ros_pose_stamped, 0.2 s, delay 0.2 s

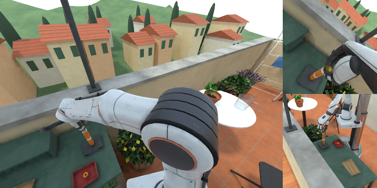R 469 422 1000, -1 0 -100, 92 38 -1, 18, tips 21 48 176, 34 87 178, 9 86 178, -15 61 79, -31 59 72. Base. Camera 25 141 1565, 77 -16 -62, -20 -98 0
pose: {position: {x: 0.4685, y: 0.4223, z: 0.9998}, orientation: {x: -0.555, y: -0.832, z: 0.003, w: 0.005}}
gripper: {position: 0.0179}
thumb: {thumb_x: 0.0210, thumb_y: 0.0477, thumb_z: 0.1761}
index: {index_x: 0.0342, index_y: 0.0874, index_z: 0.1785}
middle: {middle_x: 0.0090, middle_y: 0.0865, middle_z: 0.1779}
ring: {ring_x: -0.0147, ring_y: 0.0611, ring_z: 0.0793}
little: {little_x: -0.0313, little_y: 0.0593, little_z: 0.0721}
base: {forward: 0.0000, left: 0.0000, turn_left: 0.000}

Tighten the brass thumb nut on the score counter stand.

pose: {position: {x: 0.4676, y: 0.4227, z: 0.9999}, orientation: {x: -0.763, y: -0.646, z: 0.006, w: 0.002}}
gripper: {position: 0.0029}
thumb: {thumb_x: 0.0240, thumb_y: 0.0615, thumb_z: 0.1722}
index: {index_x: 0.0324, index_y: 0.0784, index_z: 0.1762}
middle: {middle_x: 0.0088, middle_y: 0.0803, middle_z: 0.1756}
ring: {ring_x: -0.0151, ring_y: 0.0617, ring_z: 0.0789}
little: {little_x: -0.0306, little_y: 0.0593, little_z: 0.0721}
base: {forward: 0.0000, left: -0.0001, turn_left: 0.000}
